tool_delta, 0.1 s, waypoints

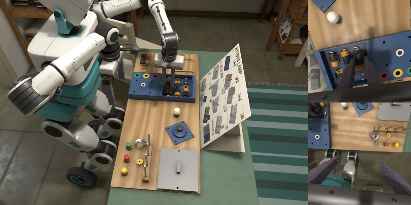R -157 766 712, 0 100 0, -19 0 -98, 128. L 53 957 923, 0 100 1, -99 -1 16, 25. Base. Camera 1049, -1 77 64, 100 2 0

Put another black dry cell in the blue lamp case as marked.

R500500500500500500500 L506496521501501493493 B500500500
